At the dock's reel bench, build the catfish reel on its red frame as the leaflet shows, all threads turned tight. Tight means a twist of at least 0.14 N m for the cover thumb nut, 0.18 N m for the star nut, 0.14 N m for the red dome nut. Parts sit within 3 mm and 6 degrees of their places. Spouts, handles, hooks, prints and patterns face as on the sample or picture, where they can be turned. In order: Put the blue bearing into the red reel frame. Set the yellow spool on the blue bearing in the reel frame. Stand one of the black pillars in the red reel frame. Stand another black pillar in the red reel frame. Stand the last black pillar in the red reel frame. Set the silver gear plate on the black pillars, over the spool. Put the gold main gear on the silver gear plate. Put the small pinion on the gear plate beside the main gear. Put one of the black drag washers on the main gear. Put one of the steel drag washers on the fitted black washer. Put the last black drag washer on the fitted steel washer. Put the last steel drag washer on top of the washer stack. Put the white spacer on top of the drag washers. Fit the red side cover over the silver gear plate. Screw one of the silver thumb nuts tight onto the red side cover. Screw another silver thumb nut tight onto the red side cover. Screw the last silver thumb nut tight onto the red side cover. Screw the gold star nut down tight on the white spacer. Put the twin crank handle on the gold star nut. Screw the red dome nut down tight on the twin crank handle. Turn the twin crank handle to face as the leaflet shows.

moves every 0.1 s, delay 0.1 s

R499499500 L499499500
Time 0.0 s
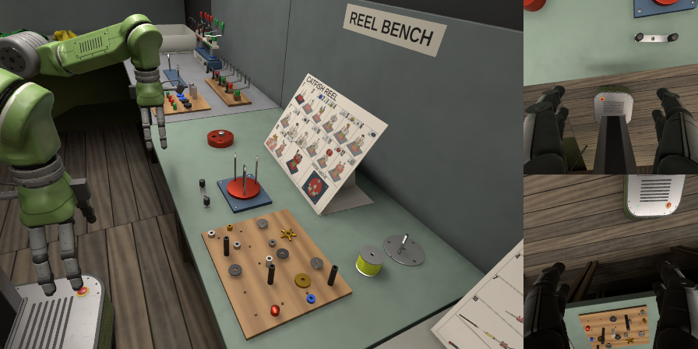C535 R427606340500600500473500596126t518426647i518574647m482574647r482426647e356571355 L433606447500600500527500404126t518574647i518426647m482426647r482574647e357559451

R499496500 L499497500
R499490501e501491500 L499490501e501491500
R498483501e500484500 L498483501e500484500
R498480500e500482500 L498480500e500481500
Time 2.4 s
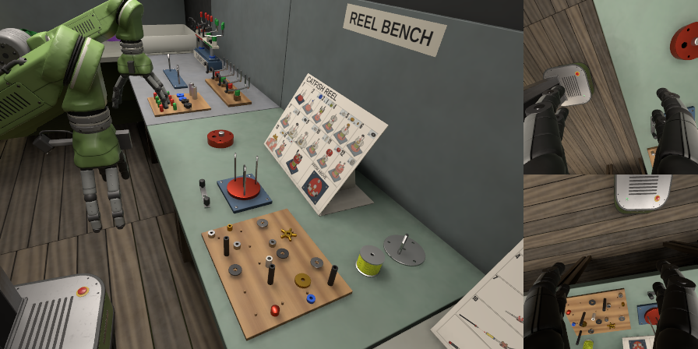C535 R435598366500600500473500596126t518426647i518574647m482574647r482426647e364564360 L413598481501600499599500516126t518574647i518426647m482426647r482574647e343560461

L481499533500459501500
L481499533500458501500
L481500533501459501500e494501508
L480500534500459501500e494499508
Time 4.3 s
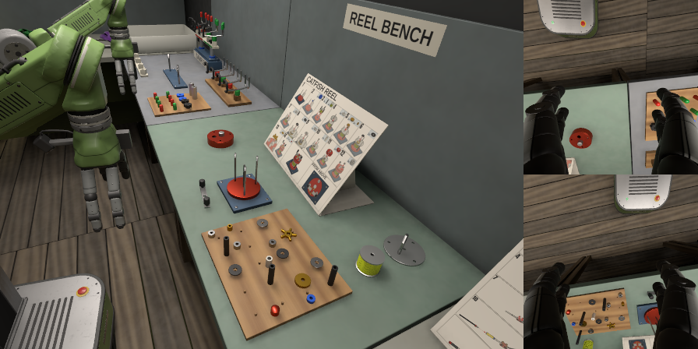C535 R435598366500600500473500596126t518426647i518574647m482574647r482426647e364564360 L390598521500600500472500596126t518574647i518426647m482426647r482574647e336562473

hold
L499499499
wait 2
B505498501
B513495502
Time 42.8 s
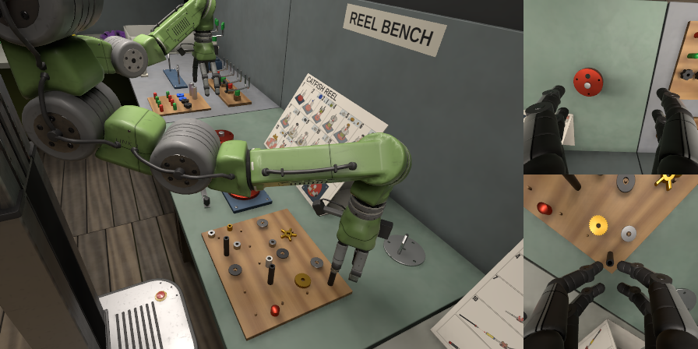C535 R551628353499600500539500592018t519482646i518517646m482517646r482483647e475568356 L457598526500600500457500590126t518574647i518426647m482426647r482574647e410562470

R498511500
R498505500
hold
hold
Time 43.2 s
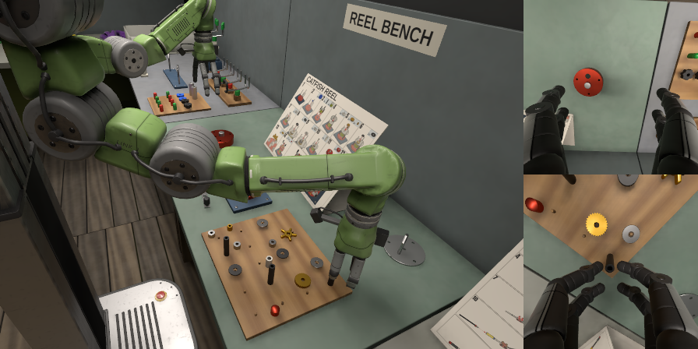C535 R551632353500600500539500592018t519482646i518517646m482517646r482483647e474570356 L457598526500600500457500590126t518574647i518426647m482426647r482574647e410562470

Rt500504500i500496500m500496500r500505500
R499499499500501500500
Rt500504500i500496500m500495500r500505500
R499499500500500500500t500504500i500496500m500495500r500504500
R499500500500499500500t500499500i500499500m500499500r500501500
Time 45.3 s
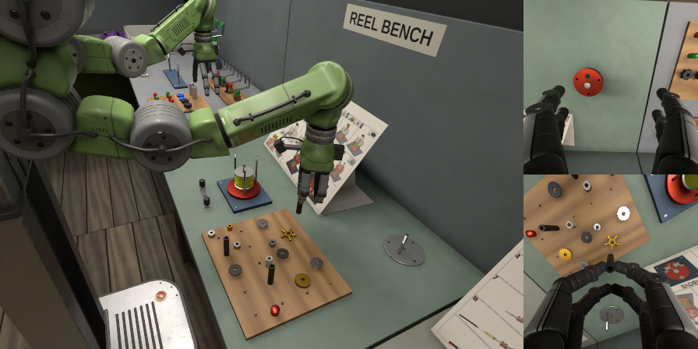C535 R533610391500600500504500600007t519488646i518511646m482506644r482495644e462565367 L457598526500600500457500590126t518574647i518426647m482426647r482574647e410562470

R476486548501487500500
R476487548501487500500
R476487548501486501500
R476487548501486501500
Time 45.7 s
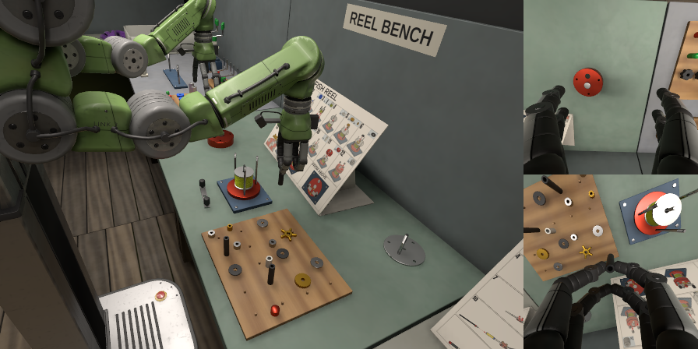C535 R523605412501600499484501599007t519488646i518511646m482506644r482495644e459562372 L457598526500600500457500590126t518574647i518426647m482426647r482574647e410562470

R477487548501487500500
R478489546501488500500
R479493542501488500500
R483500532501491500500
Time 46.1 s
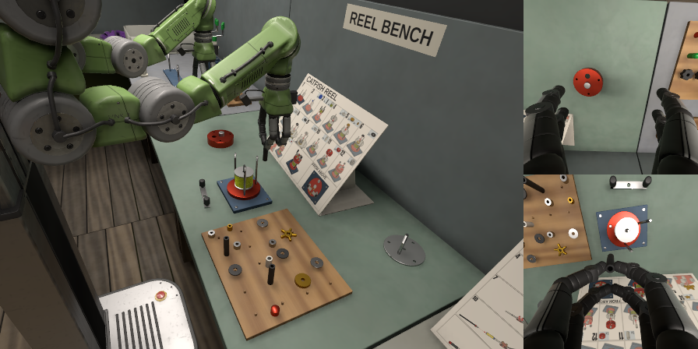C535 R513600432501600500465500594007t519488646i518511646m482506644r482495644e459559380 L457598526500600500457500590126t518574647i518426647m482426647r482574647e410562470

R488505521500494501500
R494504510
R498501501501499500500
hold
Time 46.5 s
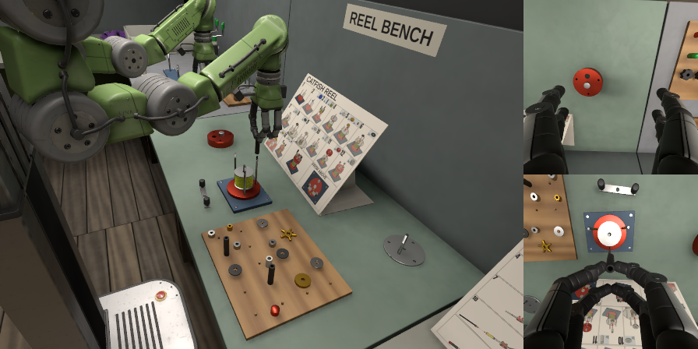C535 R509601441500600499458501591007t519488646i518511646m482506644r482495644e459559386 L457598526500600500457500590126t518574647i518426647m482426647r482574647e410562470

hold
hold
hold
hold
R500500498
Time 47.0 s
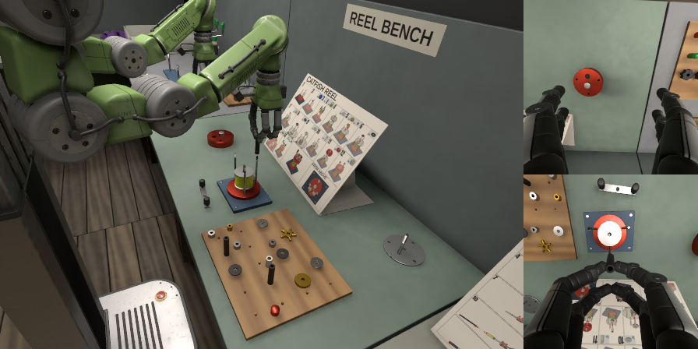C535 R509601440500600500458500591007t519488646i518511646m482506644r482495644e459560385 L457598526500600500457500590126t518574647i518426647m482426647r482574647e410562470

hold
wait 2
R500503498
R500507498
R500511498
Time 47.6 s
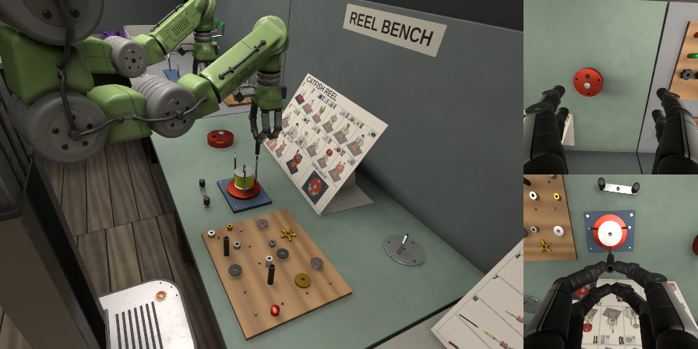C535 R509602440500600500458500591007t519488646i518511646m482506644r482495644e459560385 L457598526500600500457500590126t518574647i518426647m482426647r482574647e410562470

R500514499
R500521499
R499526499
R499528499
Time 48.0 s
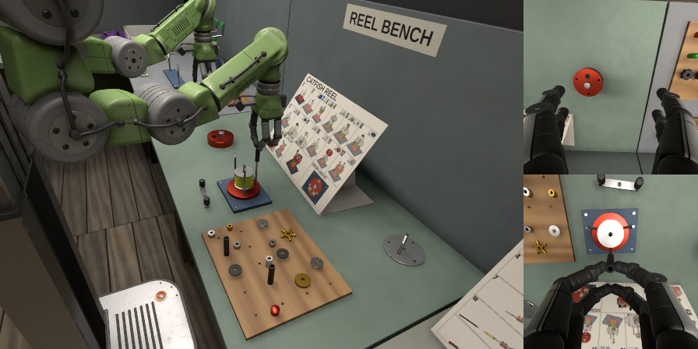C535 R509609440500600500458500591007t519488646i518511646m482506644r482495644e458564385 L457598526500600500457500590126t518574647i518426647m482426647r482574647e410562470

R499528499
R499528499
R500527499
R500521499
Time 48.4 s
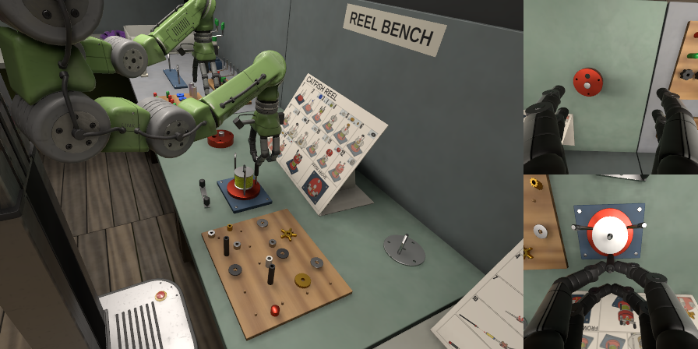C535 R509621440500600500458500591007t519488646i518511646m482506644r482495644e458571384 L457598526500600500457500590126t518574647i518426647m482426647r482574647e410562470

R499513499
R499506499
hold
hold
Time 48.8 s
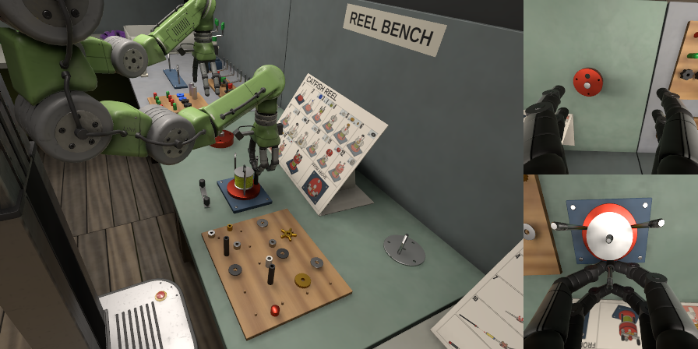C535 R509628440500600500458500591007t519488646i518511646m482506644r482495644e457574383 L457598526500600500457500590126t518574647i518426647m482426647r482574647e410562470

Rt500508497i500489496m500492497r500508497
Rt500503499i500496499m500497499r500503499
Rt500499500i500501500m500501500r500499500
Rt500499500i500501500
Rt500498500i500502500m500502500r500498500
Rt500498500i500502500m500502500r500498500
Rt500497500i500503500m500503500r500497500
Rm500505501r500495501
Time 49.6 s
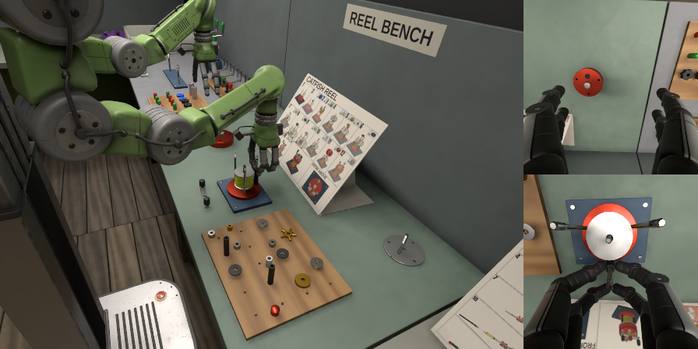C535 R509628440500600500458500591013t519485646i518514646m482509645r482492645e457574383 L457598526500600500457500590126t518574647i518426647m482426647r482574647e410562470

Ri500502500m500506501r500493501
Rt500499500i500502500m500506501r500494501
Rm500504501r500495501
Rm500503501
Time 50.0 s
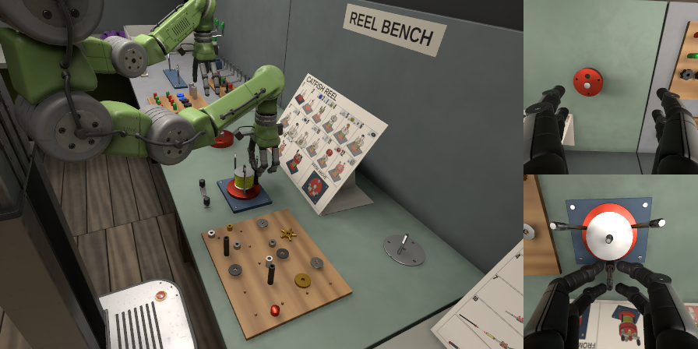C535 R509628440500600500458500591017t519483646i518517646m482515646r482485646e457574383 L457598526500600500457500590126t518574647i518426647m482426647r482574647e410562470

Rr500498501
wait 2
R500492499
R500482499
R499469498
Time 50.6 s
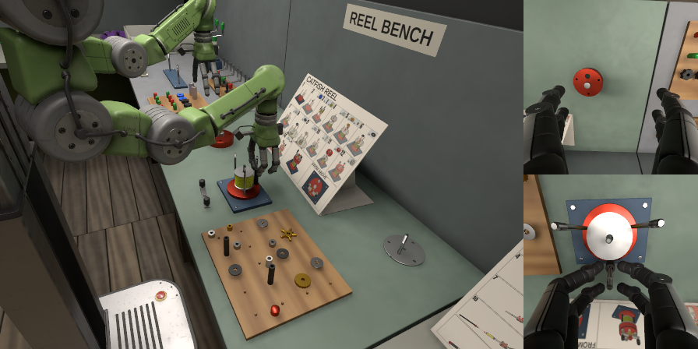C535 R509627440500600500458500591018t519483646i518517646m482517646r482483647e457573383 L457598526500600500457500590126t518574647i518426647m482426647r482574647e410562470

R500459497
R503453492
R506453483
R513464468
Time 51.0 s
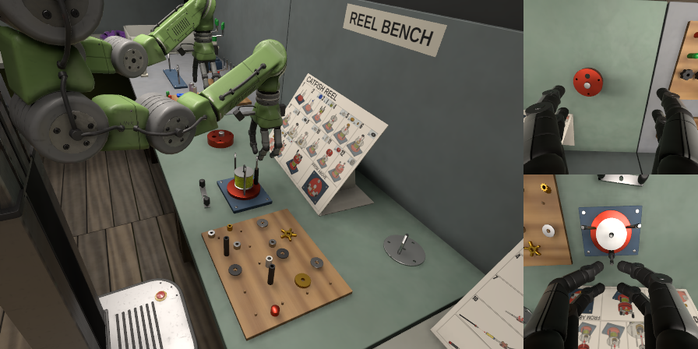C535 R510611439500600500458500591018t519483646i518517646m482517646r482483647e458566384 L457598526500600500457500590126t518574647i518426647m482426647r482574647e410562470

R519480455
R522493448
R523499446
R523503446
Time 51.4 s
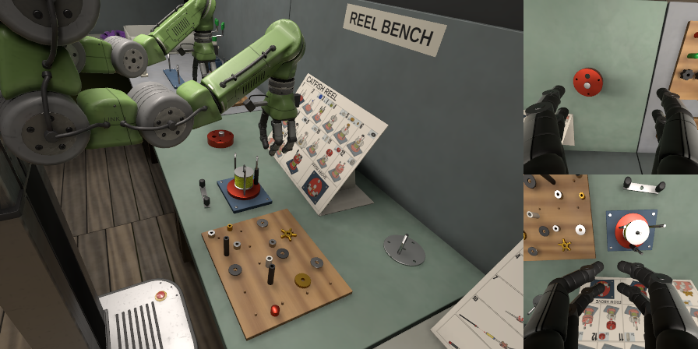C535 R517601422500600501458499591018t519483646i518517646m482517646r482483647e459561377 L457598526500600500457500590126t518574647i518426647m482426647r482574647e410562470

R523505447e503498483
R523505447e504498485
R523504447e506499486
R522506447e509500487
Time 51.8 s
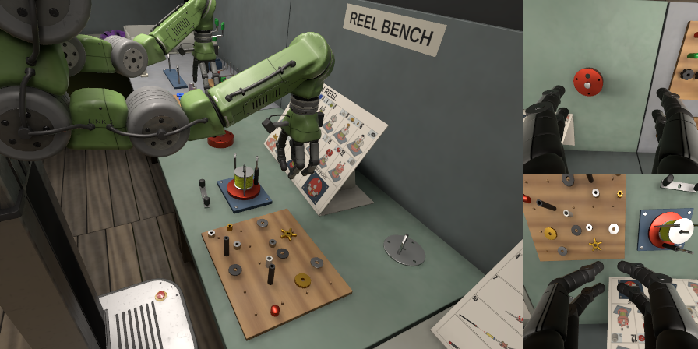C535 R528602400500600501458499591018t519483646i518517646m482517646r482483647e460560369 L457598526500600500457500590126t518574647i518426647m482426647r482574647e410562470

R522506448e511499487
R521507450e512500488
R519510454e513502488
R515512466e510503491
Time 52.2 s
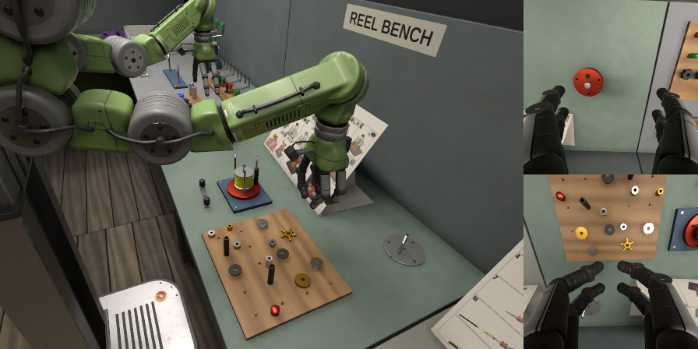C535 R538605378500600501458499591018t519483646i518517646m482517646r482483647e464560364 L457598526500600500457500590126t518574647i518426647m482426647r482574647e410562470

R509513478
R504508489
hold
hold
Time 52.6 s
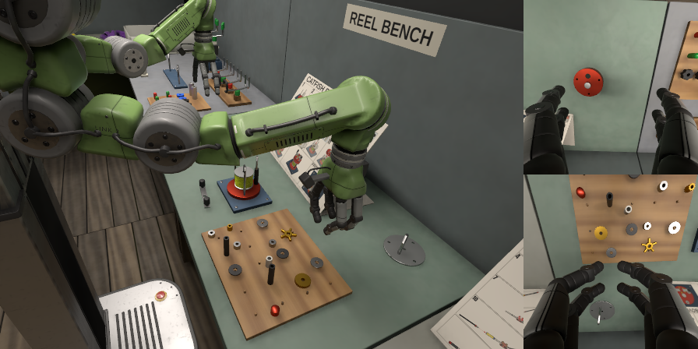C535 R543610367499600500458499591018t519483646i518517646m482517646r482483647e467561361 L457598526500600500457500590126t518574647i518426647m482426647r482574647e410562470

hold
hold
R499500500
hold
R498500501
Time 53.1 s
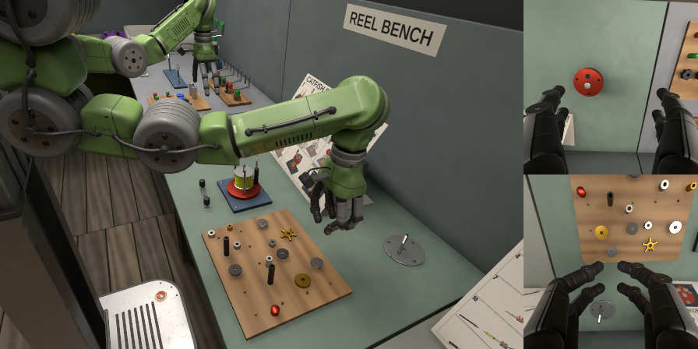C535 R543610367500600500458500591018t519483646i518517646m482517646r482483647e467561361 L457598526500600500457500590126t518574647i518426647m482426647r482574647e410562470

hold
hold
hold
B498502500
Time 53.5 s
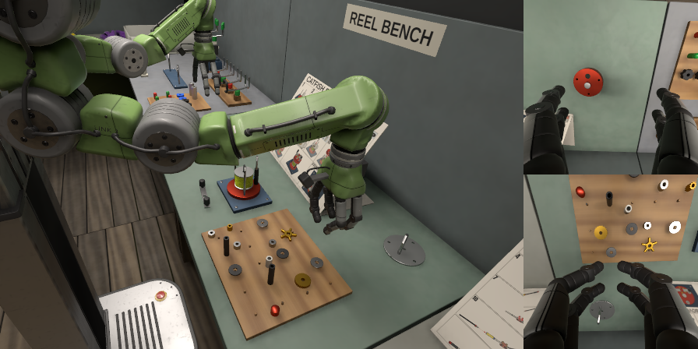C535 R543610368500600500458500591018t519483646i518517646m482517646r482483647e467562361 L457598526500600500457500590126t518574647i518426647m482426647r482574647e410562470

B490508500
B478516500
B467523500
B458529500
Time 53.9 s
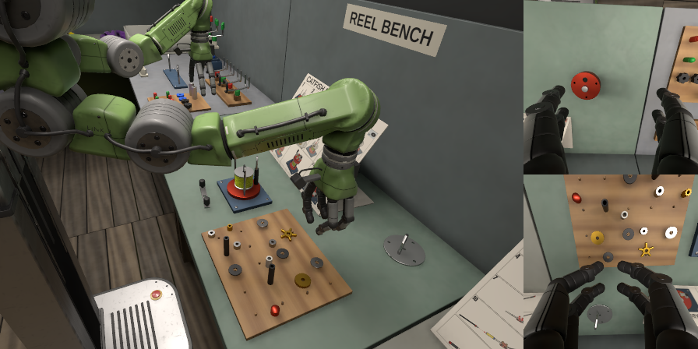C535 R537612369499600500458500591018t519483646i518517646m482517646r482483647e462562362 L451599527499600500457500590126t518574647i518426647m482426647r482574647e405562471

B452534500
B450536500
B451536500
B454533500
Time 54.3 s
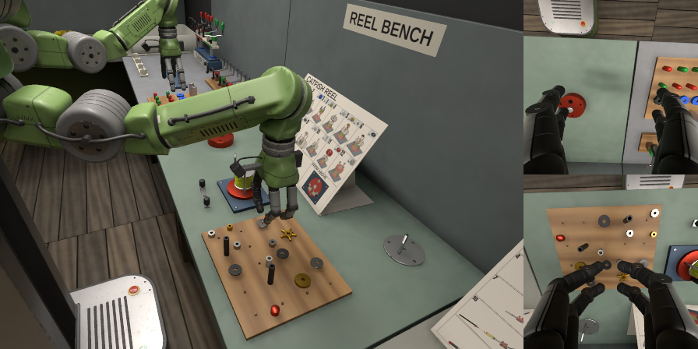C535 R509610374500600500458500591018t519483646i518517646m482517646r482483647e438562366 L423598532501600500457500590126t518574647i518426647m482426647r482574647e381562475

B461528500
B470521500
B480514500
B490506500
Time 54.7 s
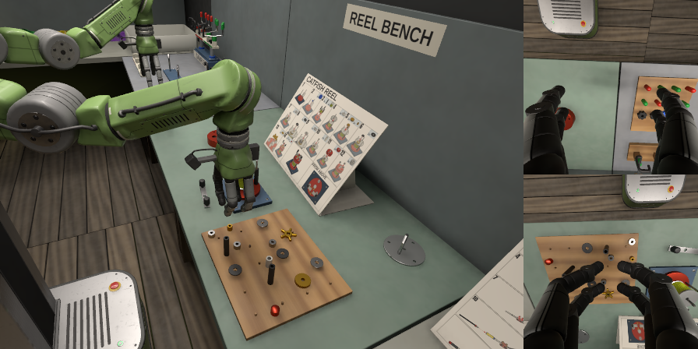C535 R491610378501600500458500591018t519483646i518517646m482517646r482483647e417562371 L405598536501600500457501590126t518574647i518426647m482426647r482574647e361562479

hold
hold
hold
hold
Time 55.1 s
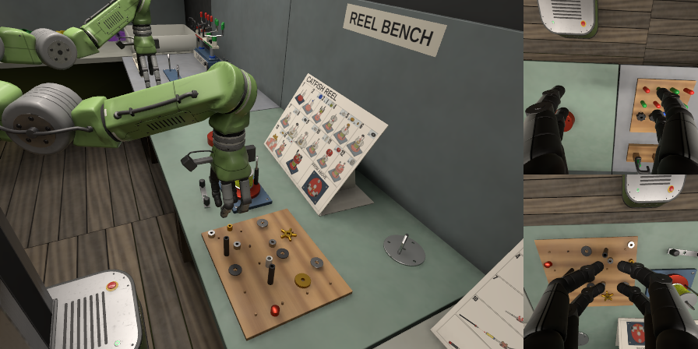C535 R491611377500600500458500591018t519483646i518517646m482517646r482483647e415562371 L405598535500600500457500590126t518574647i518426647m482426647r482574647e358562480

hold
hold
hold
hold
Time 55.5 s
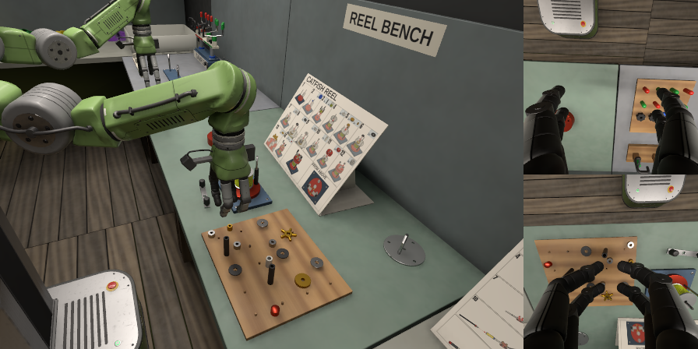C535 R490610377500600500458500591018t519483646i518517646m482517646r482483647e414562371 L404598536501600500457500590126t518574647i518426647m482426647r482574647e358562479

hold
R504509496500498500500
R506517493500496500500
R505522493500496500500
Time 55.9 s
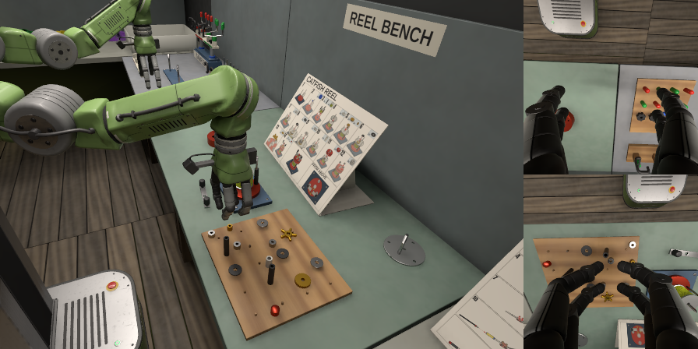C535 R491613376500600500456500590018t519483646i518517646m482517646r482483647e415562371 L404598536500600500457500590126t518574647i518426647m482426647r482574647e358562480

R503522495
R501513497500499499500
R499504499
hold
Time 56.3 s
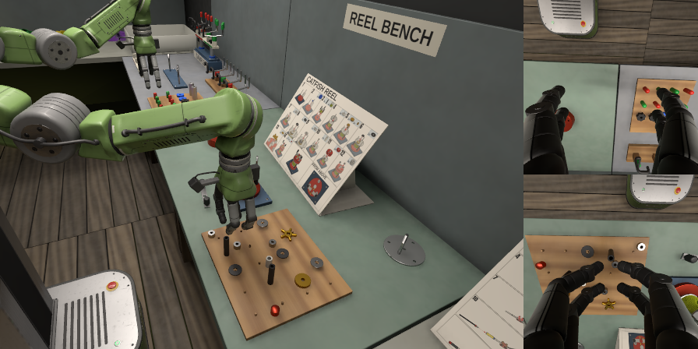C535 R493620375500600500453500588018t519483646i518517646m482517646r482483647e416565370 L404598536500600500457500590126t518574647i518426647m482426647r482574647e358562480

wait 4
R499499499
hold
hold
hold
R499508500
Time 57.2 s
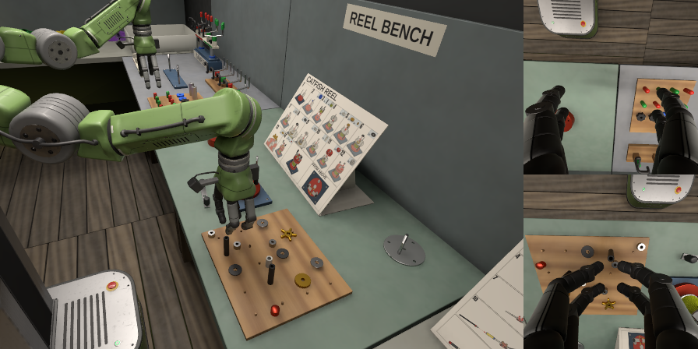C535 R493620375500600500453500588018t519483646i518517646m482517646r482483647e416566370 L404598536500600500457500590126t518574647i518426647m482426647r482574647e358562480

R500518500
R500522500
R500520500501500500500
R499515500
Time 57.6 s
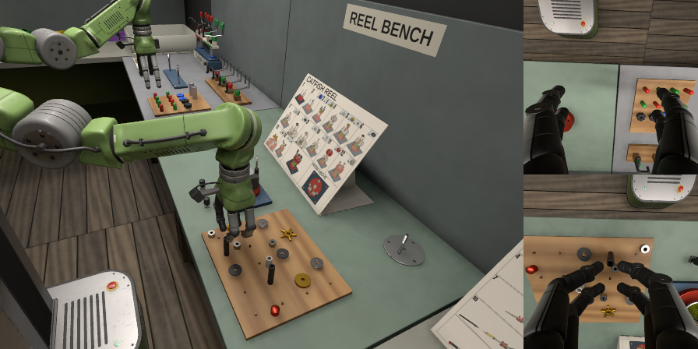C535 R493628375500600500453500588018t519483646i518517646m482517646r482483647e416568370 L404598536500600500457500590126t518574647i518426647m482426647r482574647e358562480

R499511500
hold
R498501500
hold
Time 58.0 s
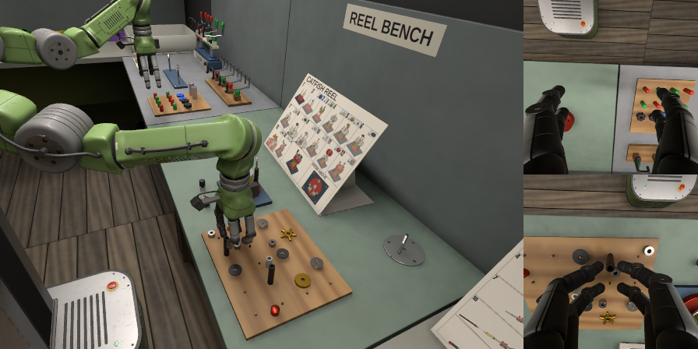C535 R493632375500600501453499588018t519483646i518517646m482517646r482483647e416570370 L404598536500600500457500590126t518574647i518426647m482426647r482574647e358562480

hold
Rt500502500i500497500m500498500r500503500
R500500499500501500500t500505500i500495500m500496500r500505500
Rm500496500r500505500
R499499499500499500500t500505500i500495500m500496500r500505500
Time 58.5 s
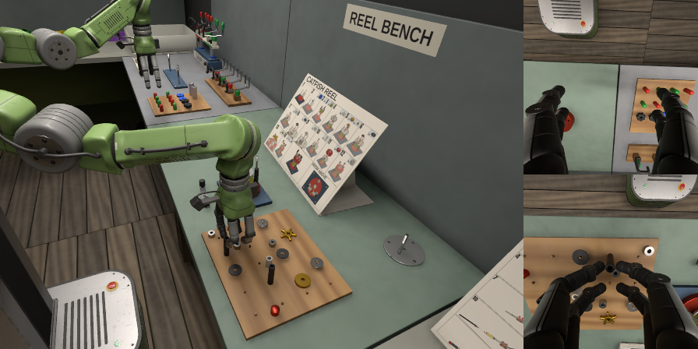C535 R493632375500600500454499589012t519486646i518515647m482515646r482486647e416570370 L404598536500600500457500590126t518574647i518426647m482426647r482574647e358562480

Rt500501499i500498499m500498499r500502499
Rt500505497i500491496m500493497r500508496
Rt500509496i500485494m500488495r500513494
R499499500t500511496i500484493m500487494r500513494
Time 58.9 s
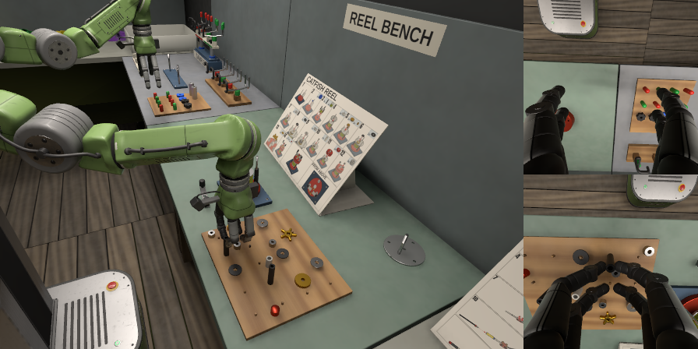C535 R493632375500600500453499588009t519487646i518513646m482509645r482492645e416570370 L404598536500600500457500590126t518574647i518426647m482426647r482574647e358562480

R499494500t500511496
R499488500m500490496r500509496
R499480502500499500500
R499474507500495500500
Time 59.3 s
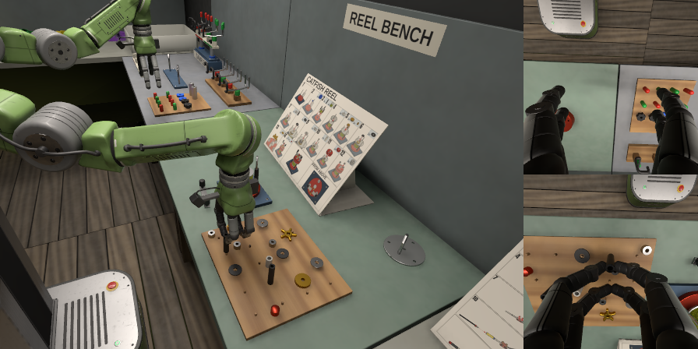C535 R493629375500600500453499588007t519488646i518512646m482507644r482495643e416570370 L404598536500600500457500590126t518574647i518426647m482426647r482574647e358562480

R498472522500484500500
R498474536500474500500
R497478544500468500500
R496481546500466500500
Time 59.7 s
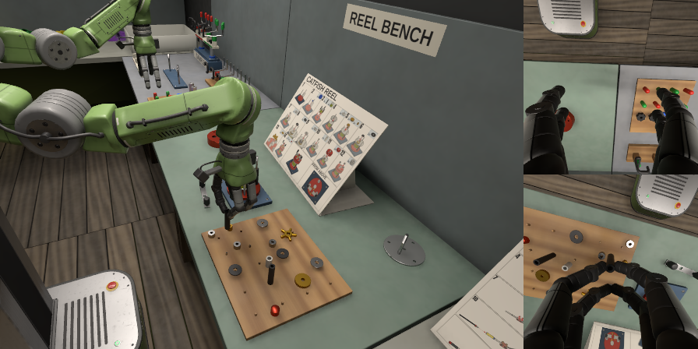C535 R492617386500600500430500572007t519488646i518512646m482506644r482495644e416565373 L404598535500600500457500590126t518574647i518426647m482426647r482574647e358562480

R496482545500466500500
R496483544501467500500e505483516 Le501501501
R495484543501467500500
R495484543501466500500
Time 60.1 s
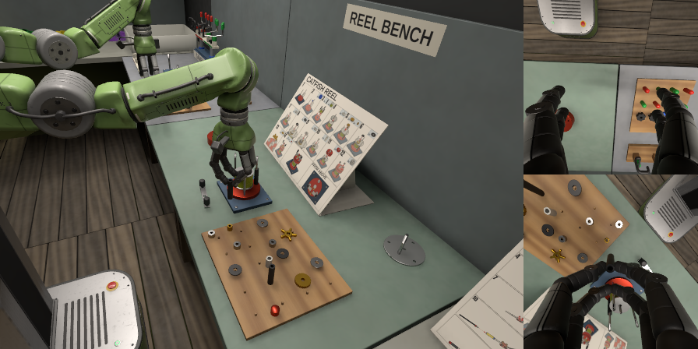C535 R490610406500600500404500529007t519488646i518512646m482506644r482495644e418559380 L404598536500600500457500590126t518574647i518426647m482426647r482574647e358562480

R494485542501466500500
R495484542501466500500
R495485541500466500500
R495486540500467500500
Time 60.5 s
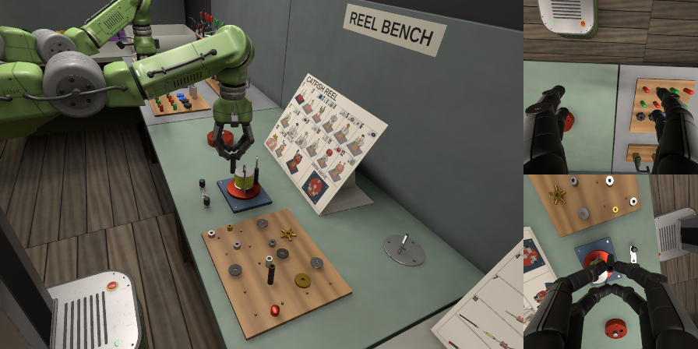C535 R488604425500600500402500478007t519488646i518512646m482506644r482495644e420552388 L404598536500600500457500590126t518574647i518426647m482426647r482574647e358562480

R495488538501468500500
R496491534501470500500
R497498525501477500500e505498514
R498503517501485499500e504504509
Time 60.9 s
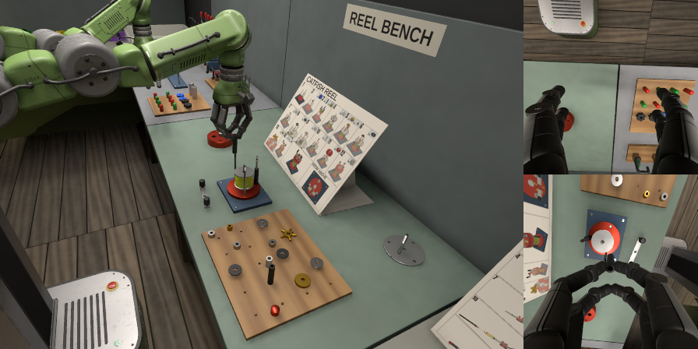C535 R486600441499600499422499437007t519488646i518512646m482506644r482495644e423546396 L404598536500600500457500590126t518574647i518426647m482426647r482574647e358562480

R498504507501492500500
R499500501
hold
hold
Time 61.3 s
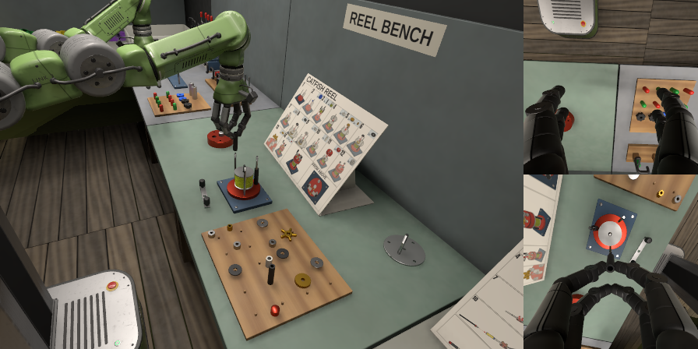C535 R486601444499600500429499429007t519488646i518512646m482506644r482495644e424547399 L404598536500600500457500590126t518574647i518426647m482426647r482574647e358562480

hold
hold
R499504500
R499509500500500499500
R499512499
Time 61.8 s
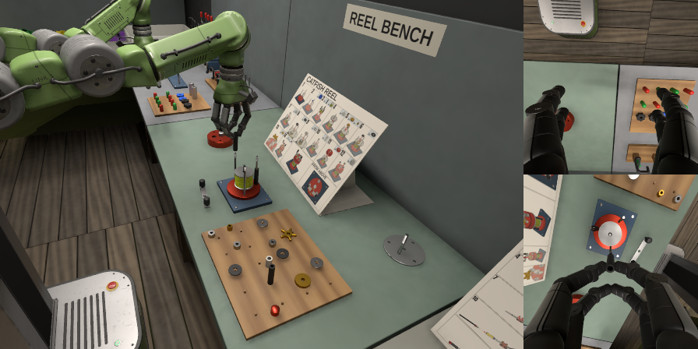C535 R486602444499600500429500429007t519488646i518512646m482506644r482495644e424547399 L404598536500600500457500590126t518574647i518426647m482426647r482574647e358562480

R499514499
R500520499
R499526498
R499528498
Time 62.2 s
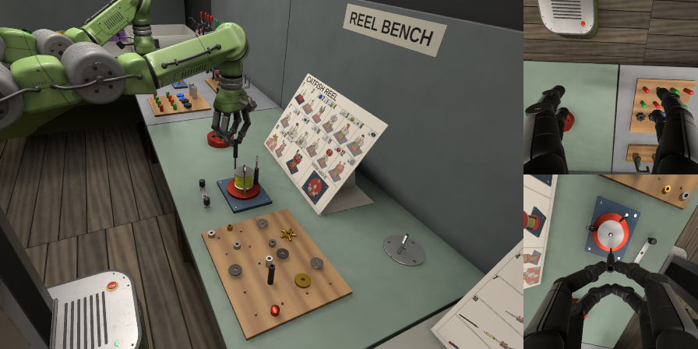C535 R486608444500600500429500429007t519488646i518512646m482506644r482495644e424551399 L404598536500600500457500590126t518574647i518426647m482426647r482574647e358562480

R499529499
R499529499
R499527499
R499521499
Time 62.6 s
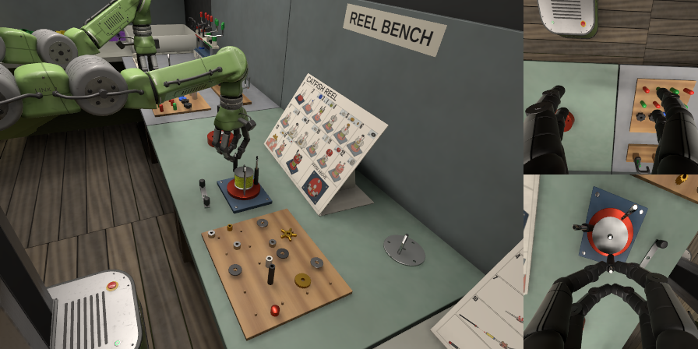C535 R486621444500600500429500429007t519488646i518512646m482506644r482495644e423557399 L404598536500600500457500590126t518574647i518426647m482426647r482574647e358562480

R499513499
R499506499
hold
hold
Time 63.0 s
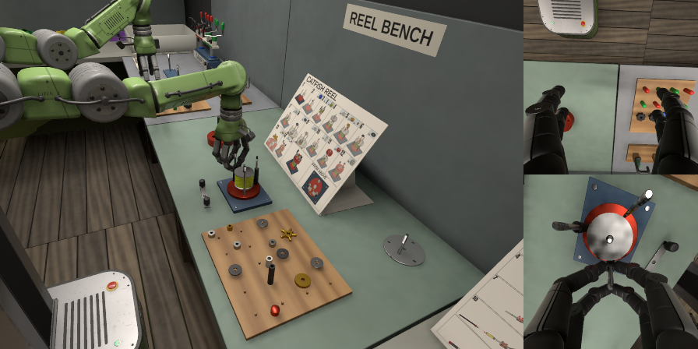C535 R486628444500600500429500429007t519488646i518512646m482506644r482495644e423560399 L404598536500600500457500590126t518574647i518426647m482426647r482574647e358562480

hold
hold
Rt500508497i500489496m500493497r500507497
Rt500503499i500496499m500498499r500502499
Rt500499500i500501500m500501500r500499500
